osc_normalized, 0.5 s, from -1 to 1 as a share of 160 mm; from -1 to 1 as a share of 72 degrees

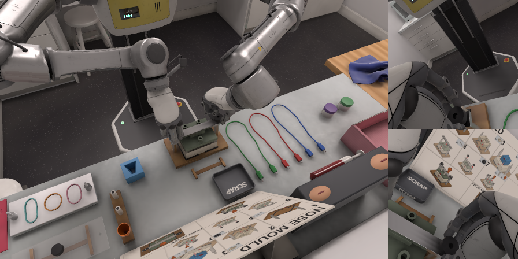R 592 -72 115, -1 -1 -100, 100 -7 0, 21, tips 15 30 134, 26 68 136, 7 67 135, -11 45 62. L 591 78 116, 1 1 -100, 93 37 1, 21, tips 15 -31 134, 26 -70 135, 7 -68 135, -11 -45 61. Base. Camera 1002 -200 716, -53 26 -81, 42 91 1

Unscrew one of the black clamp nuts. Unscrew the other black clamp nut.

[-0.007, 0.003, -0.003, 0.001, 0.001, 0.747, 0.88, 0.000, 0.018, -0.006, -0.004, -0.015, -0.007, -0.006, -0.009, -0.002, 0.000, 0.009, -0.005, 0.000, 0.000, 0.001, 0.001, 0.000, 0.730, 0.87, 0.000, 0.000, 0.000, 0.000, 0.000, 0.000, 0.000, 0.000, 0.000, -0.006, -0.004, -0.003, 0.000, 0.000, 0.000]
